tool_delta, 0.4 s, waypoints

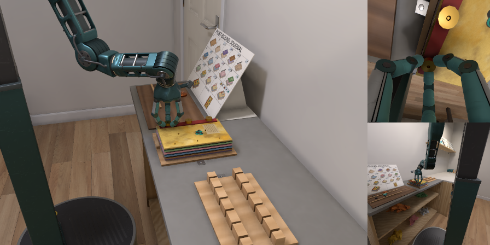R -56 555 990, 0 100 0, 4 0 -100, 20, tips 0 -18 152, 15 9 152, -16 10 152. Base. Camera 630, 0 49 87, 100 0 0

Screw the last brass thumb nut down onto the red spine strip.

R501501499500500579484t500513494i483490490m518490490 B500500500
